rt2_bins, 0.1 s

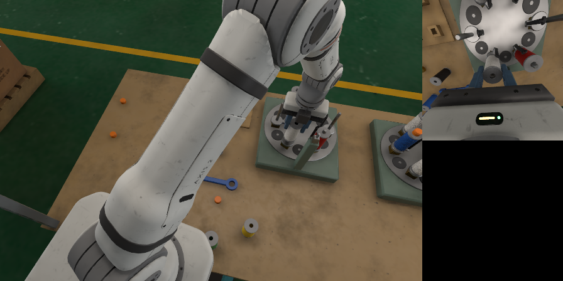R 564 -231 957, 0 0 -100, 6 -100 0, 39. Base. Camera 71 -148 1605, 47 19 -86, 36 -93 -1

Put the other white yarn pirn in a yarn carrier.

0 128 128 123 128 128 128 255 128 128 128
